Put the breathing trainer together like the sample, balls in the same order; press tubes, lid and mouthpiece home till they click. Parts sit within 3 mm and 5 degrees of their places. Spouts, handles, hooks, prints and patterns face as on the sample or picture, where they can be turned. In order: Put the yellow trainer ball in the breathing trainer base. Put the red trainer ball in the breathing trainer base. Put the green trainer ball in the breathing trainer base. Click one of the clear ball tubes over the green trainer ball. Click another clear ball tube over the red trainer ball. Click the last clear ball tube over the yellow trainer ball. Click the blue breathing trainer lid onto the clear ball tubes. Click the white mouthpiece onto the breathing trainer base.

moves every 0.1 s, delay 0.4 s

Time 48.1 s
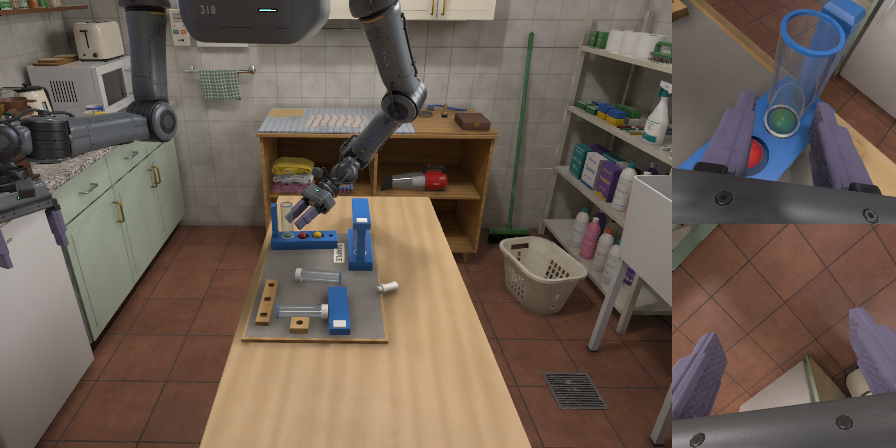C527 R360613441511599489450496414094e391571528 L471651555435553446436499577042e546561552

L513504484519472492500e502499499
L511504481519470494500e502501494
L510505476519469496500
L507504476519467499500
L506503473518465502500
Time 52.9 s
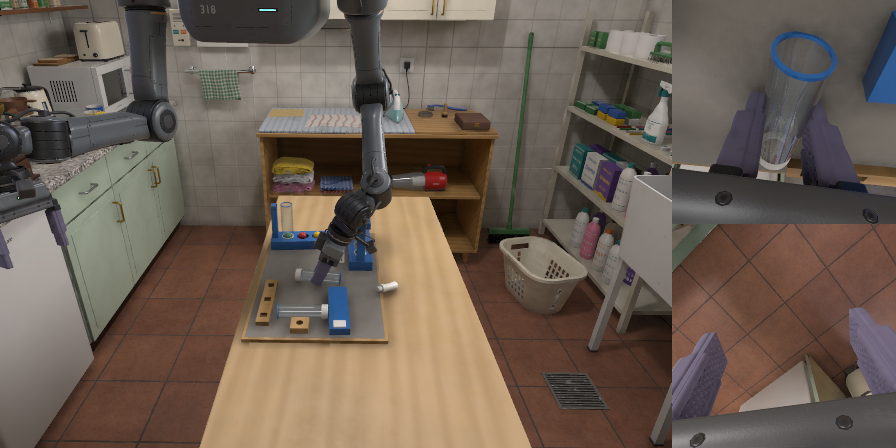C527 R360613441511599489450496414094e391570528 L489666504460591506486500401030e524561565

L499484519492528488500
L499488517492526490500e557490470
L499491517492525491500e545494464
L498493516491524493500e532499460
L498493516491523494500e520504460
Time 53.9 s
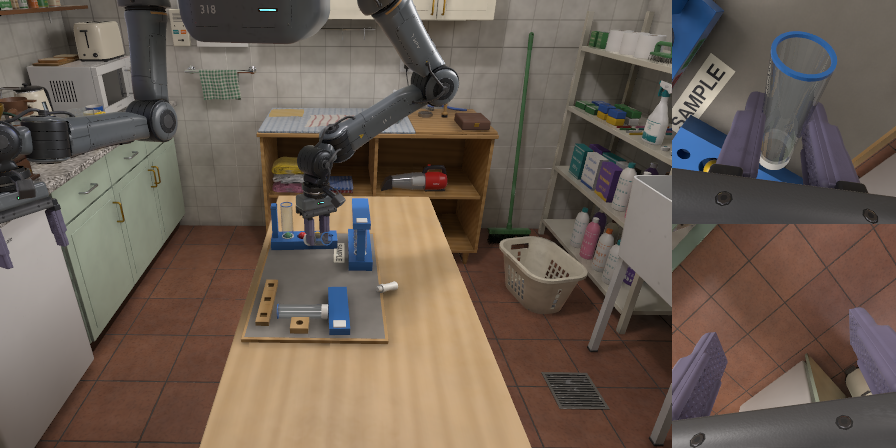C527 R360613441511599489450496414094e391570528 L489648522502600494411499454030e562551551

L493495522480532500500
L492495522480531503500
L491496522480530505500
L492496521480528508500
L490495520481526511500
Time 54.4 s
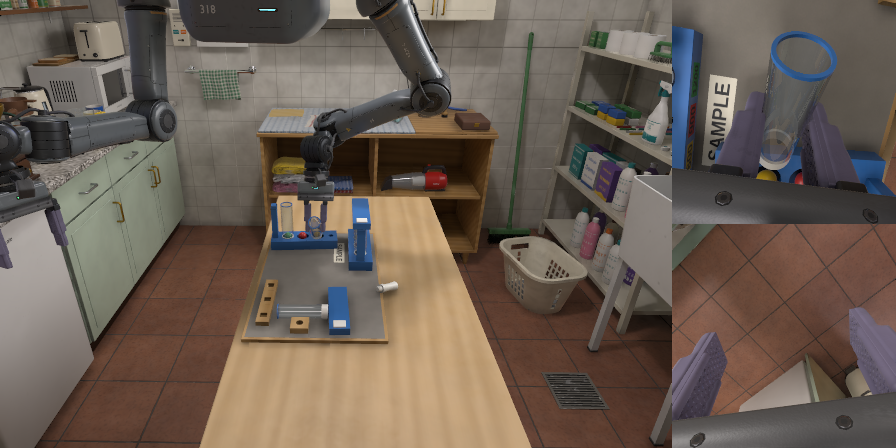C527 R360613442511599490450496414094e391570528 L487646532496594465400499508030e559556545

L489496519482525513500
L487497519483524515500
L486498517484521516500
L487499513488517514500
L489500509492512511500
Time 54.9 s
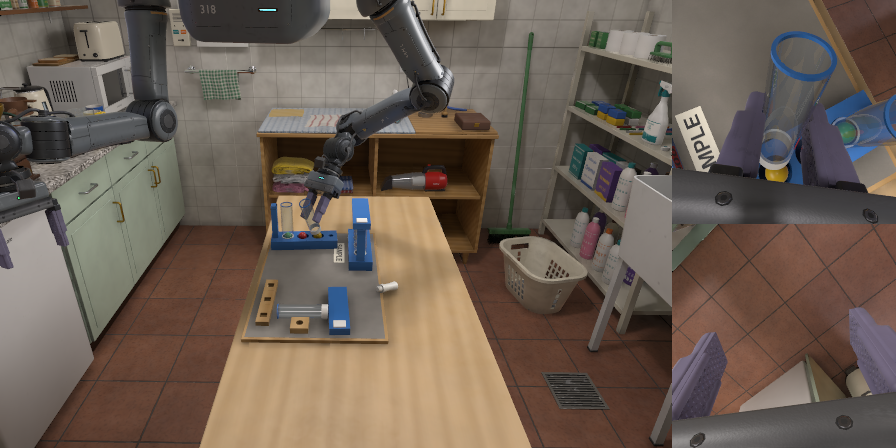C527 R360613442511599490450496414094e391570528 L482643544459572444419500559030e560554547

L493500506494508508500
L495500504496505505500
hold
hold
L501506500
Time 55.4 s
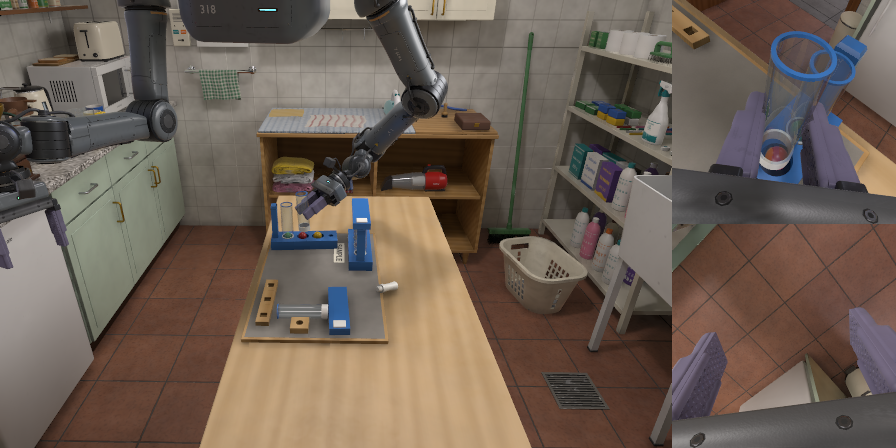C527 R360613441511599489450496414094e391570528 L476643552426544449443500582030e556558546

L501512500501500500500
L500512500
L501511500
L501509501
L500508501
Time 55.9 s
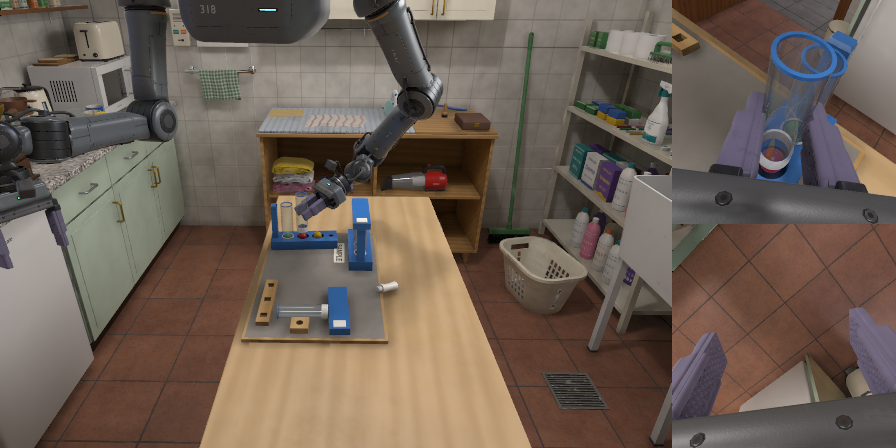C527 R360613442511599489450496414094e391570528 L475644553423541450445500584030e553559547

hold
hold
hold
L501504499
L500507499
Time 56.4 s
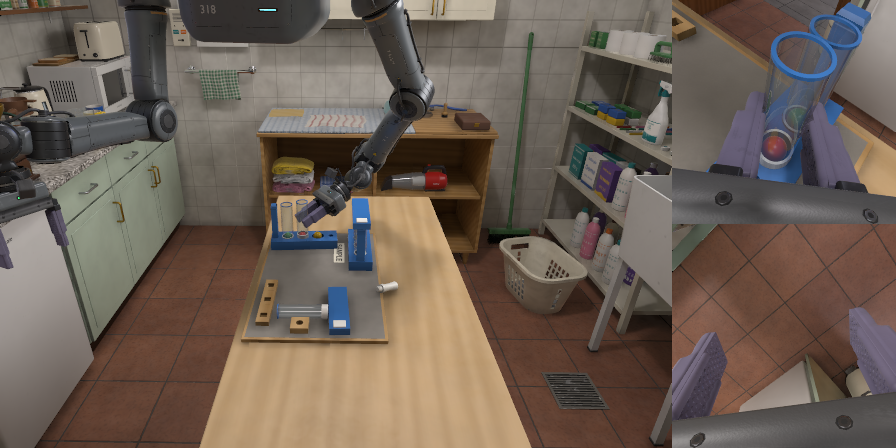C527 R360613442511599489450496414094e391570528 L475650553423541450445499584030e549560550

L500507500500500499500
L501508500
L501510499502500498500
L501512499
hold
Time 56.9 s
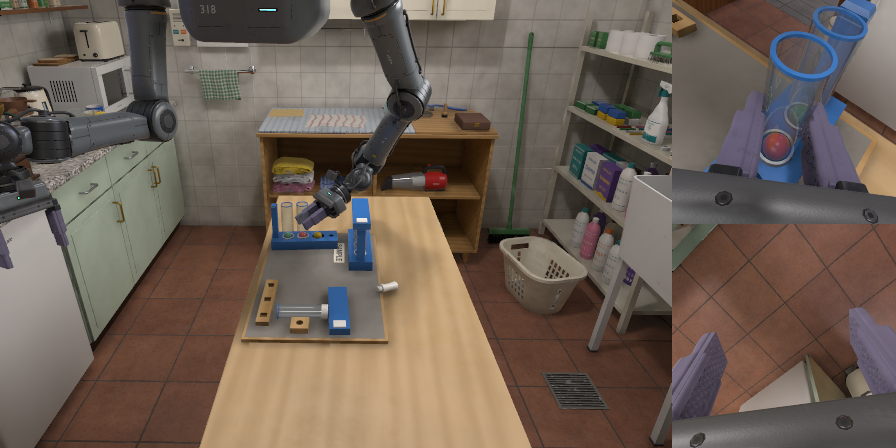C527 R360613442511599489450496414094e391570528 L476651553423541450445500584031e547560551

hold
L500506500501500498500
L499503500501500499510
L499502500
hold
hold
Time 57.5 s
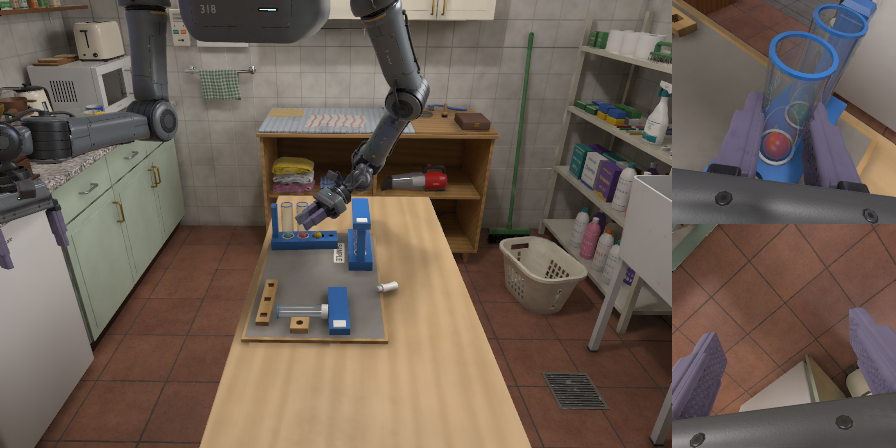C527 R360613442511599489450496414094e391570528 L476651553423540450445500584032e546561552

L500498501
L506491504501500498500
L512483507502500496500e523493486
L520474509506500491500e536488475
L524468509509500487500e545480469
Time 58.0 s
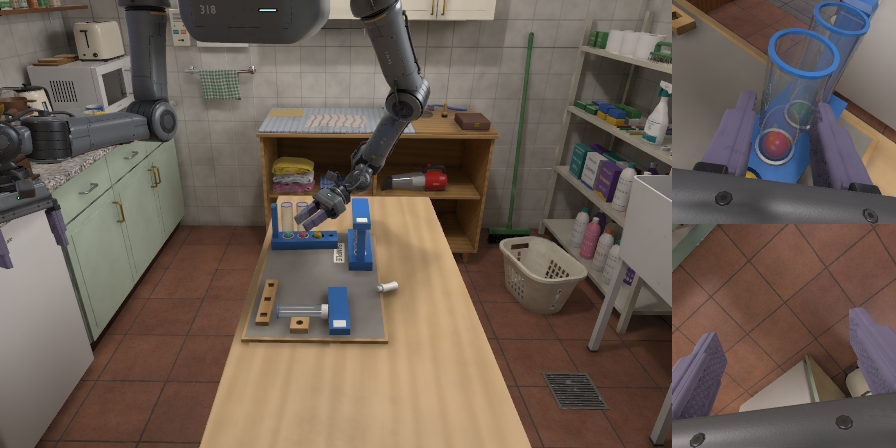C527 R360613442511599489450496414094e391570528 L475652553424541450445499584042e546561551

L524469496511501484500
L519474481513502483500
L510482465511503485500e530477454
L502492456508505488500e519482455
L496500453506506489500e512485461
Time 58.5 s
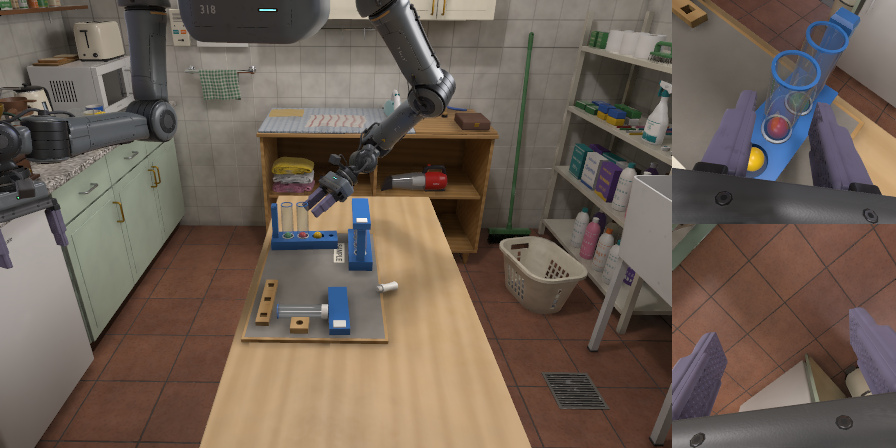C527 R360613442511599489450496414094e391571528 L485639556432559456445499584042e567552537

L495504452504506489500e506488467
L493508452502507488500
L493511452501507486500
L492514452500508484500
L493516453499509481504
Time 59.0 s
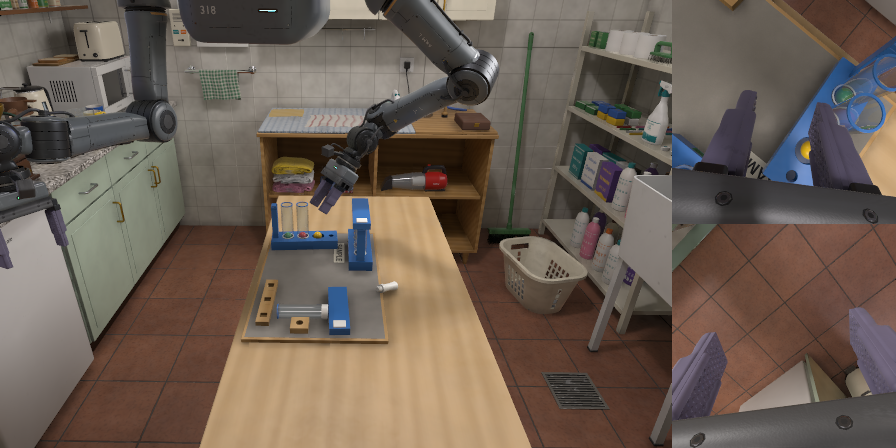C527 R360613441511599489450496414094e391571528 L489633537447580471451499587042e577543518

L493518456499509477500
L494519459499509473500e469520475
L493516460498509472500e466526490
L493514460498508472500e462533510
L493512462500506473500e454539523
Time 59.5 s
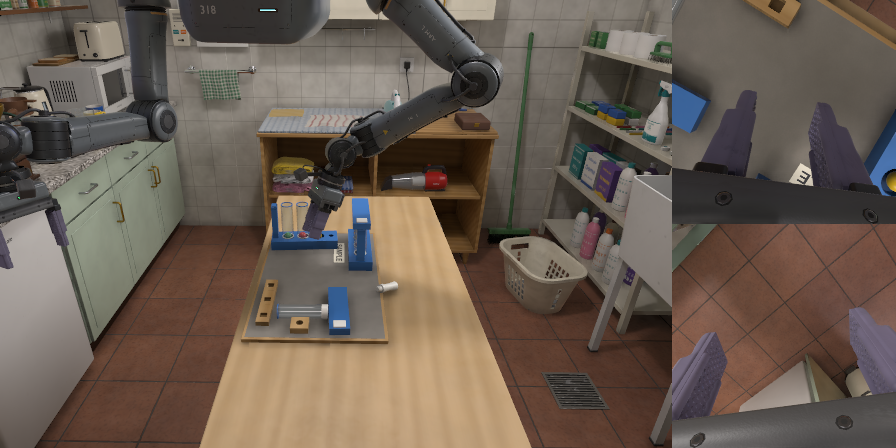C527 R360613442511599489450496414094e391571528 L485640511469593478466511594042e574542502

L492509458500504473500e444538522
L491508460500503477500e443530512
L490508469501501485500e453517500
L493508478501500491500e467508494
L495507485500500495500e478503492
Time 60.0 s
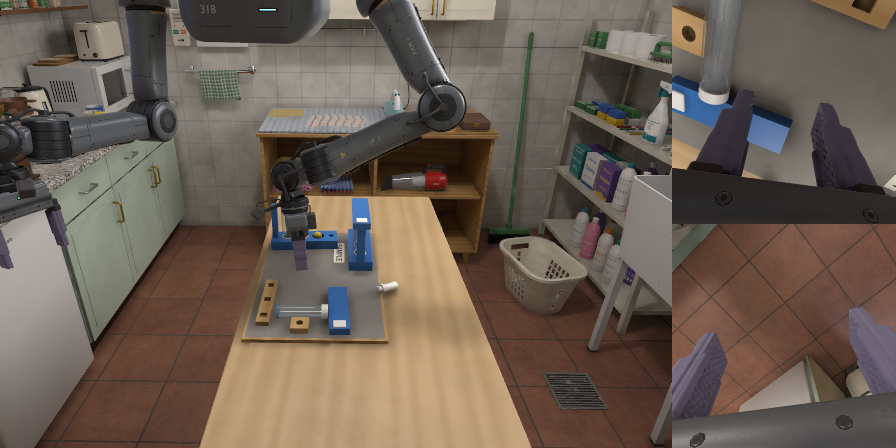C527 R360613442511599490450496414094e391570528 L480649485520595476493526596046e547562503

L497505492500500498500e488501493
L499502498500500499500e496500498
Le499500500
hold
hold
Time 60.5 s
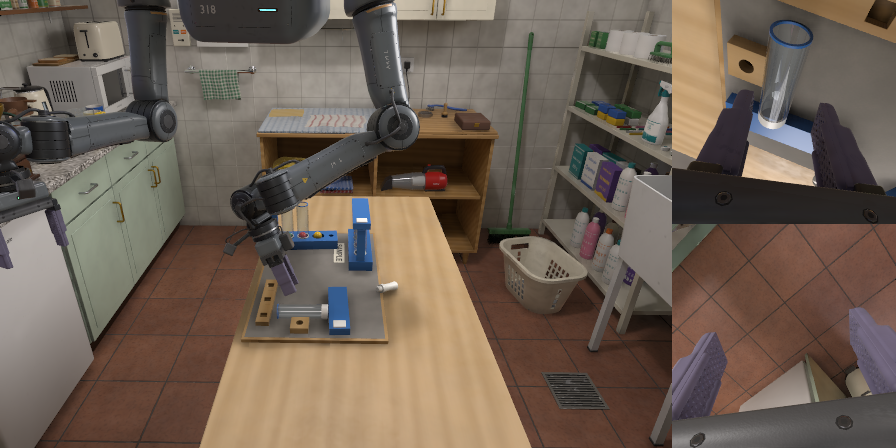C527 R360613441511599489450496414094e391570528 L477652471540589477500526597046e531567501

L501509497
L501518495
L500522494
L500522495500500501500
L500517496
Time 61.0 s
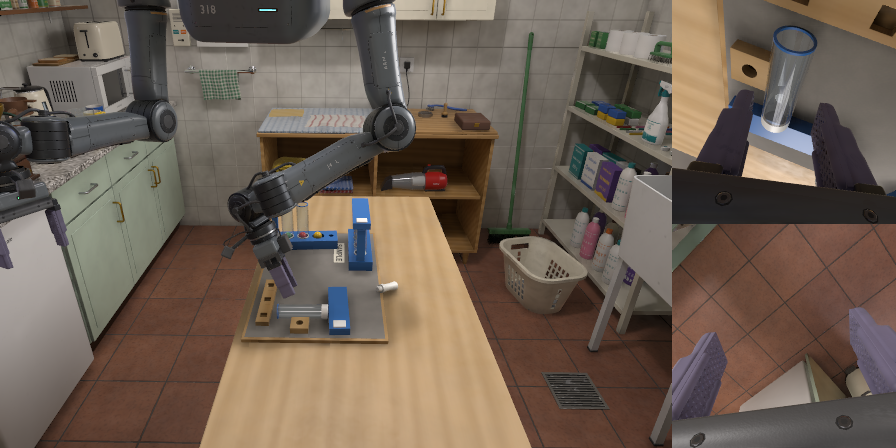C527 R360613442511599489450496414094e391570528 L476653470541588477500526597046e530567500

L501510497
L500505498
L500501500
hold
L500500500500500500460
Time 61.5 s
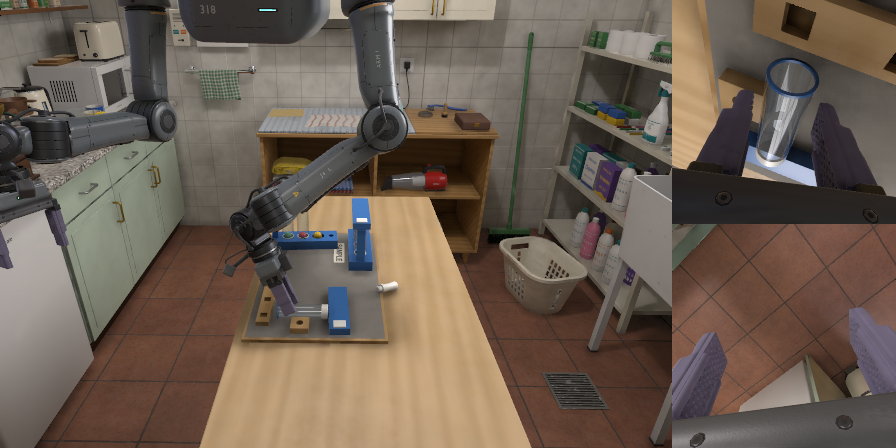C527 R360613442511599489450496414094e391570528 L477664468541588476500526597046e525566493

L500500500500500500460
L500500500500500500460
hold
hold
L500500499500500500467
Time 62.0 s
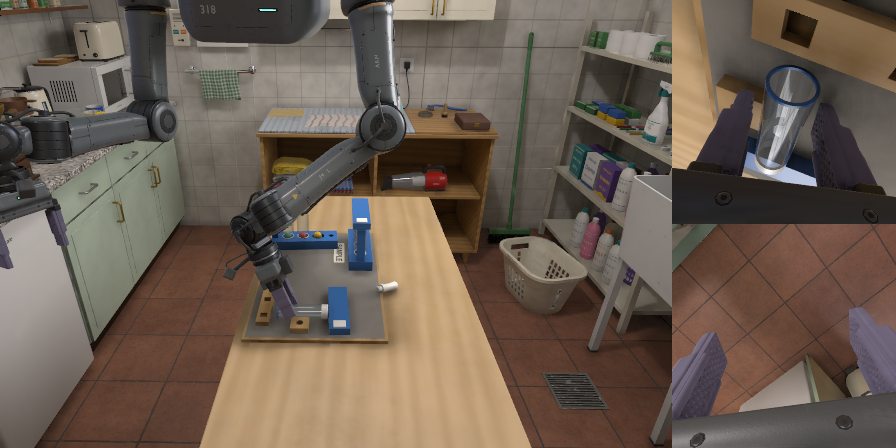C527 R360613442511599489450496414094e391570528 L477665467540588476500526597046e525565493

hold
hold
hold
hold
hold
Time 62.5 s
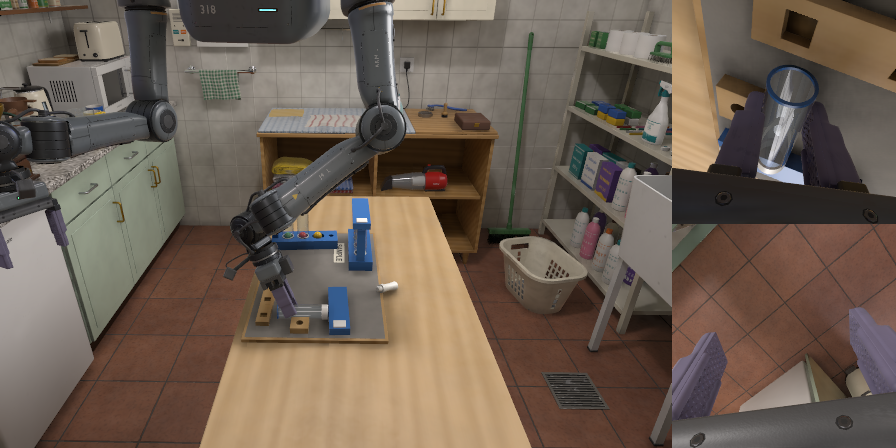C527 R360613442511599489450496414094e391570528 L477665467540588477500526597031e525565493

L500490504500499501500
L501480510500498504500
L505475523500495509500
L506472534499491514500
L507475541498489518500
L506479542497488520500e551477498
L504485535497490519500e543472482
L502490528497492518500e530471471
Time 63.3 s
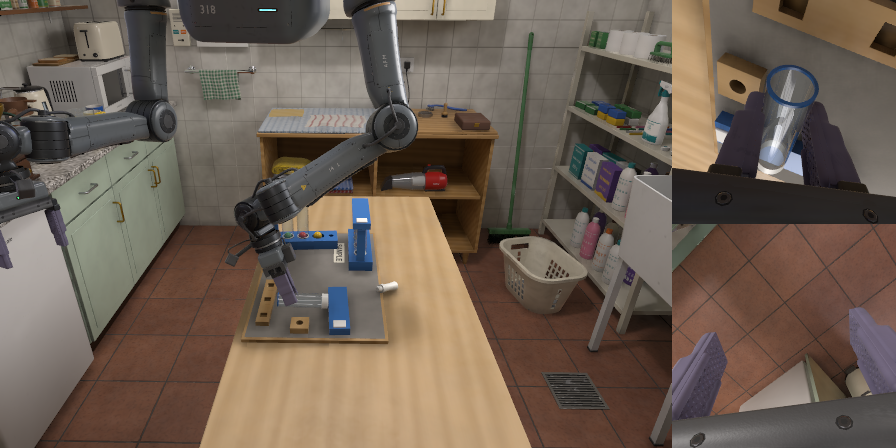C527 R359613441511599489450496414094e391570528 L477657472534591478494525597031e533566498

L501491525498493518500e520472468
L501492523498494518500e510476468
L502493520497494518500e500483472
L502493518496494517500e497491483
L502491519496494519500e504501506
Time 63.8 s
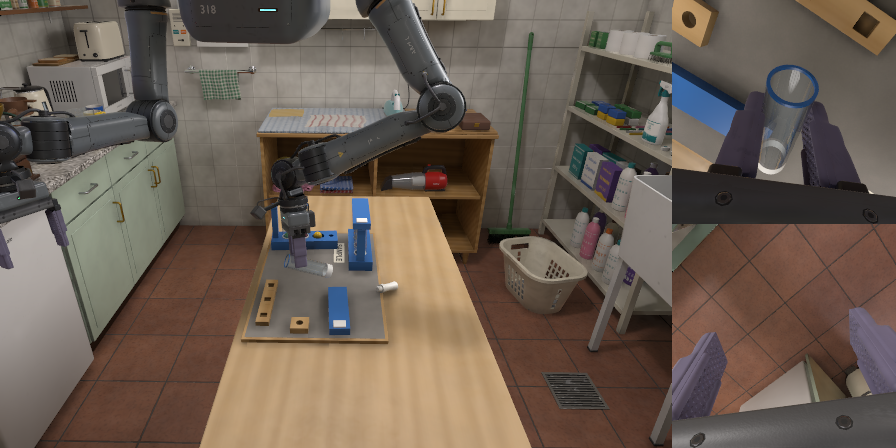C527 R360613442511599489450496414094e391570528 L480647492505597477467524591031e557554494

L501490522495493524500e518506532
L503488526494492528500e526505548
L504485528493492529500e523503550
L506483532493492528500e516504548
L508482538493492524500e509506548
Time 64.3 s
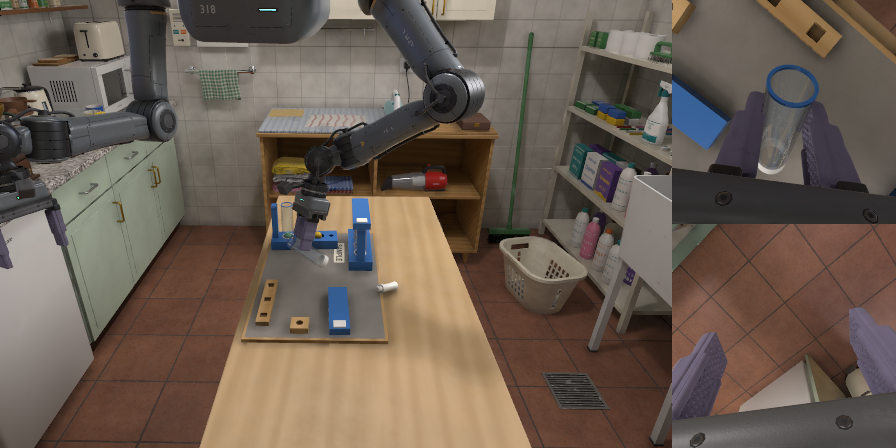C527 R359613441511599489450496414094e391570528 L480642504474592471450513586031e560546485

L510483544494492517500e506505553
L510486547495493508500e504502557
L510492547495494501500e500501560
L508501546493494499500e491502564
L505507543490495501500e481503565
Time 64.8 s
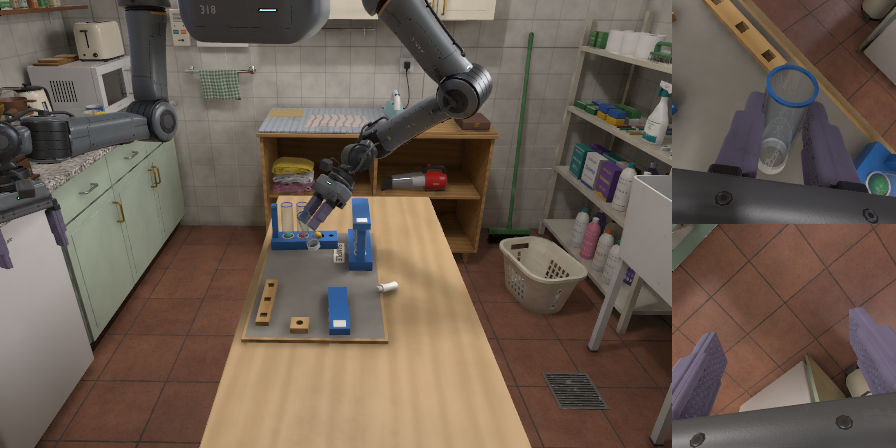C527 R360613441511599489450496414094e391570528 L483634521439565454436493576031e570549510

L502511534489496504500e474503559
L501512523491497506500e471503549
L500511515493498506500e473503535
L500508509496499503500e481502521
L500504503499499501500
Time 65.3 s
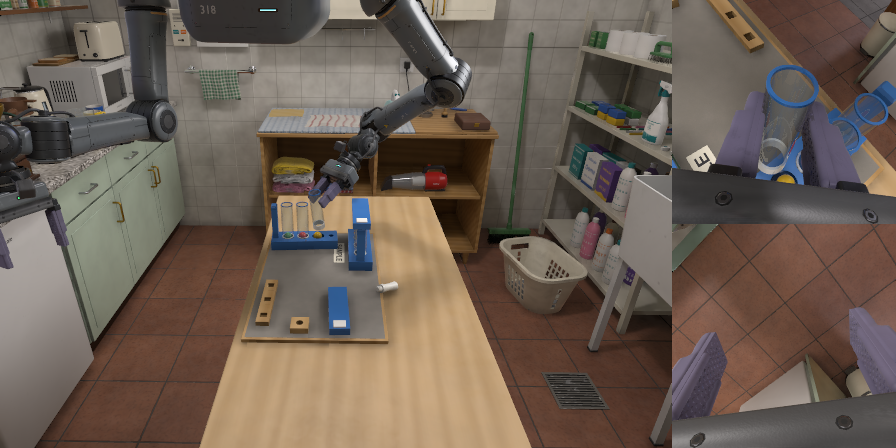C527 R360613442511599490450496414094e391570528 L487631546440553439428498569031e567550544

hold
hold
L500500500
L500502500
L501507500
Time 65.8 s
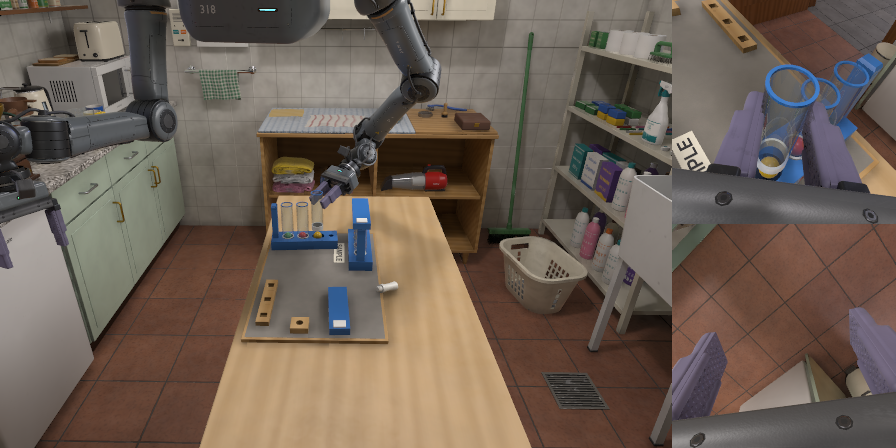C527 R360613442511599489450496414094e391570528 L487636554439541432425500567032e555551561

L501510500e493501507
L500511501e493500508
L500510501e493501507
L500509500e493501506
L500507500e494500505
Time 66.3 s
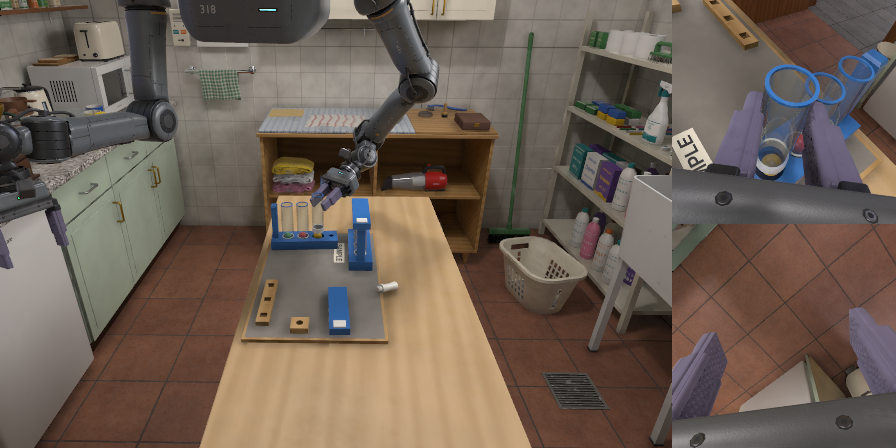C527 R360613441511599489450496414094e391570528 L488638554439540432425500567032e554552562

L500504500
hold
hold
L500503500
L500506500
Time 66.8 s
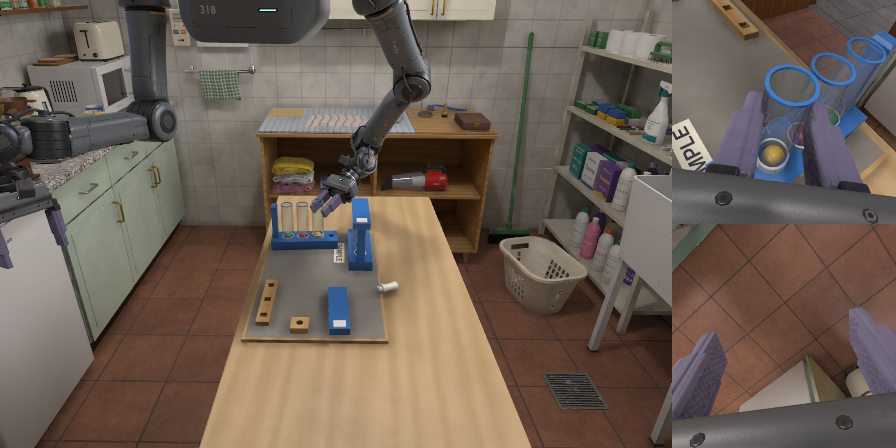C527 R360613442511599489450496414094e391570528 L488642554439541432425500567032e550552566

L500507499e496499504
L501507499501500499500e499498504
L501509499
L501510498502500498500
hold
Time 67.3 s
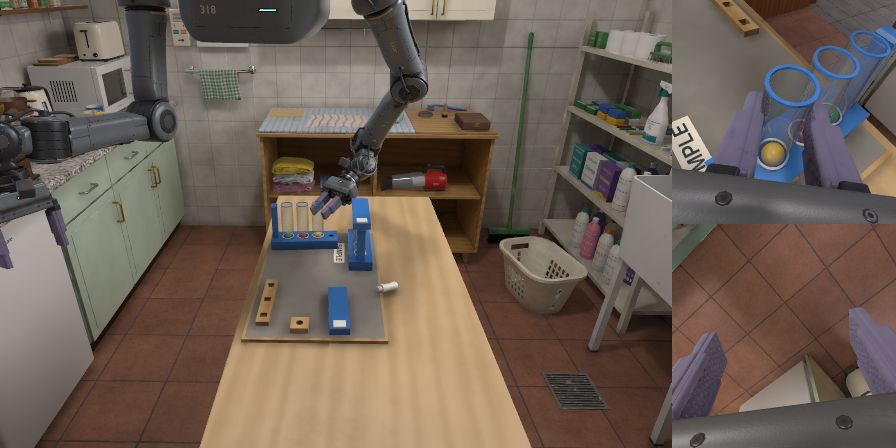C527 R360613442511599489450496414094e391570528 L488644554439540432425500567032e548552566

L501510498
hold
hold
L500505499502500498500
L500502500501500499510
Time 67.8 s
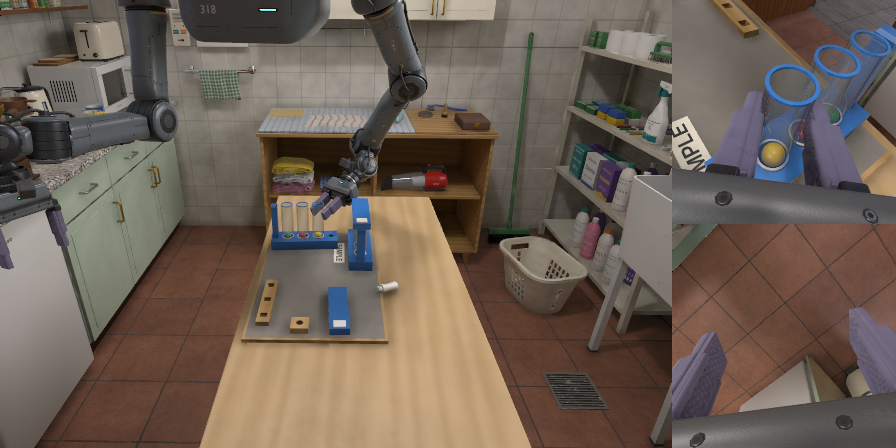C527 R360613442511599490450496414094e391570528 L488644554439539432426500567032e547552568

L500501500
hold
hold
hold
hold
L500498501501500500500
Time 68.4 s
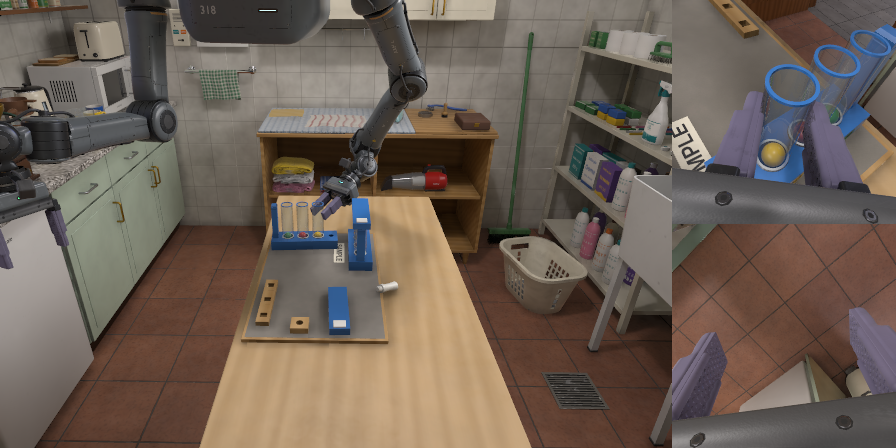C527 R360613442511599489450496414094e391571528 L488644554439539432426500567032e548552568

L503490504505497504500e512491503
L507482507510494509500e521484506
L511475506517489516500e530477503
L512471499524484521500e536475497
L511477488528480521500e536478487
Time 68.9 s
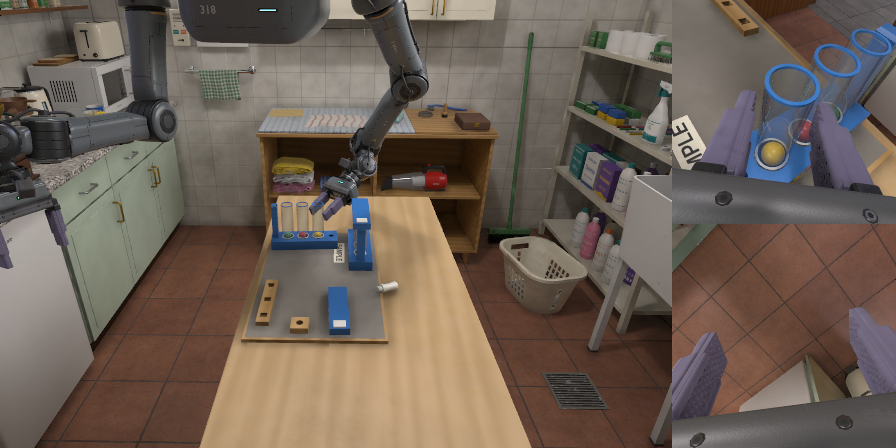C527 R360613442511599489450496414094e391570528 L488644554439540432426499567042e549551567

L509485478529479518500e532482482
L506492470528478516500e526484482
L506496466527476515500e521487484
L504499463525473515500
L503502462523471514500
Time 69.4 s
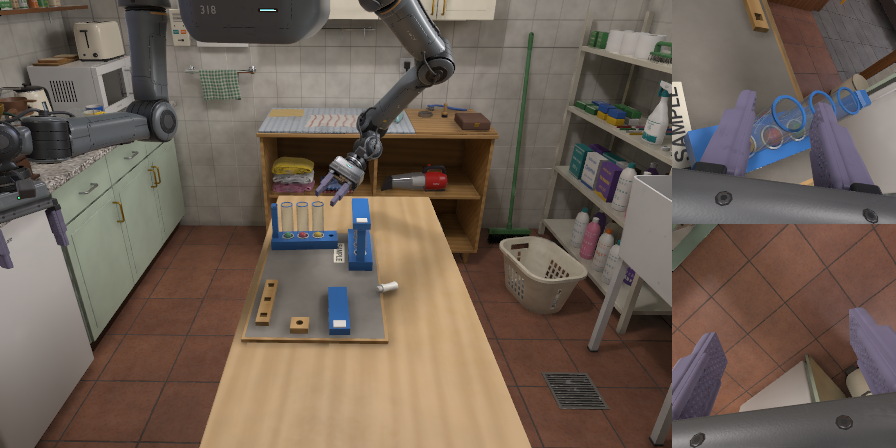C527 R360613442511599490450496414094e391571528 L493632554443548433419455538042e566540566

L501504462521470514500
L501505462520469513500
L501506463518467512500
L500507465516466512500
L500508467514465512500
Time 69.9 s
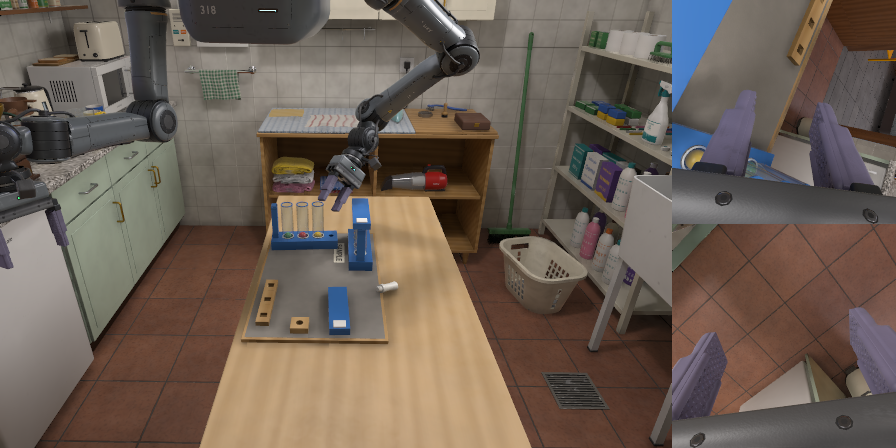C527 R360613441511599489450496414094e391571528 L496630535458566437436430470042e576534558

L501509466512465512500
L501510467511464512500
L501510468510463512525
L502511470509463514500
L504512470507463515500
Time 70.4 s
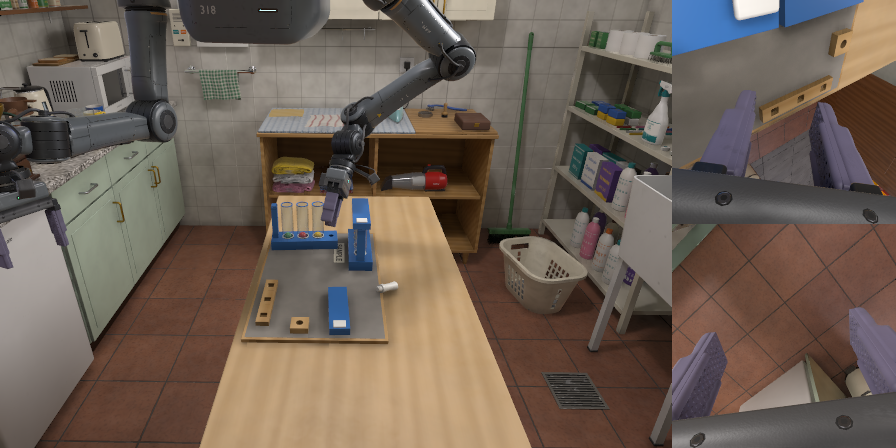C527 R360613442511599489450496414094e391571528 L496633515480578441490439422042e572538559

L506513471505463515500
L506514472503463517500e483513499
L507517473501463519500
L508520474500464519500
L507520478499470517500
